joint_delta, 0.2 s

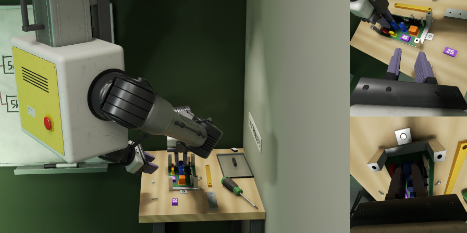R joints 56 -11 -81 57 54 -84 -166, 489 158 40, 0 1 -100, 81 -59 0, 16. L joints 19 31 -84 136 -34 -101 -133, 307 85 111, 83 2 -56, -27 -86 -44, 29. Torso joints 456. Base. Camera -624 -1295 884, 56 75 -34, 79 -61 -2

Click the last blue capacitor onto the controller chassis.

R501500500503500498502515 L500501500499500501501500 B500500500
